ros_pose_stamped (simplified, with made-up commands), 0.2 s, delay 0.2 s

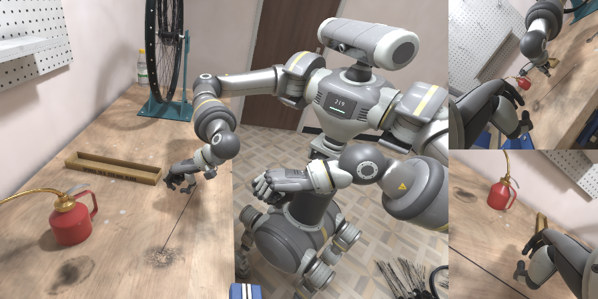R 646 -184 941, 14 1 -99, 50 -86 6, 5, tips 14 26 90, 15 52 92, 6 37 62, -8 34 56, -18 33 50. L 594 49 1060, 27 -18 -95, -50 81 -29, 4, tips 14 -27 91, 15 -51 92, 6 -37 62, -8 -34 55, -18 -33 50. Camera 938 215 1413, -64 -55 -54, -71 69 13
right_pose: {position: {x: 0.6457, y: -0.1835, z: 0.9414}, orientation: {x: 0.962, y: 0.263, z: 0.071, w: 0.014}}
right_gripper: {position: 0.0053}
right_thumb: {thumb_x: 0.0143, thumb_y: 0.0264, thumb_z: 0.0900}
right_index: {index_x: 0.0151, index_y: 0.0518, index_z: 0.0917}
right_middle: {middle_x: 0.0057, middle_y: 0.0369, middle_z: 0.0618}
right_ring: {ring_x: -0.0082, ring_y: 0.0338, ring_z: 0.0556}
right_little: {little_x: -0.0177, little_y: 0.0327, little_z: 0.0498}
left_pose: {position: {x: 0.5938, y: 0.0490, z: 1.0598}, orientation: {x: -0.278, y: 0.947, z: -0.125, w: 0.103}}
left_gripper: {position: 0.0042}
left_thumb: {thumb_x: 0.0143, thumb_y: -0.0273, thumb_z: 0.0906}
left_index: {index_x: 0.0150, index_y: -0.0514, index_z: 0.0919}
left_middle: {middle_x: 0.0056, middle_y: -0.0367, middle_z: 0.0619}
left_ring: {ring_x: -0.0081, ring_y: -0.0338, ring_z: 0.0552}
left_little: {little_x: -0.0179, little_y: -0.0326, little_z: 0.0501}

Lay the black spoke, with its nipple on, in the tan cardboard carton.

right_pose: {position: {x: 0.6453, y: -0.1636, z: 0.9173}, orientation: {x: 0.965, y: 0.263, z: 0.005, w: -0.003}}
right_gripper: {position: 0.0051}
right_thumb: {thumb_x: 0.0144, thumb_y: 0.0261, thumb_z: 0.0900}
right_index: {index_x: 0.0147, index_y: 0.0511, index_z: 0.0916}
right_middle: {middle_x: 0.0057, middle_y: 0.0369, middle_z: 0.0619}
right_ring: {ring_x: -0.0082, ring_y: 0.0340, ring_z: 0.0554}
right_little: {little_x: -0.0179, little_y: 0.0331, little_z: 0.0494}
left_pose: {position: {x: 0.5895, y: 0.0689, z: 1.0696}, orientation: {x: -0.277, y: 0.945, z: -0.135, w: 0.112}}
left_thumb: {thumb_x: 0.0144, thumb_y: -0.0271, thumb_z: 0.0905}
left_index: {index_x: 0.0149, index_y: -0.0509, index_z: 0.0918}
left_middle: {middle_x: 0.0055, middle_y: -0.0369, middle_z: 0.0620}
left_ring: {ring_x: -0.0082, ring_y: -0.0338, ring_z: 0.0552}
left_little: {little_x: -0.0172, little_y: -0.0326, little_z: 0.0494}
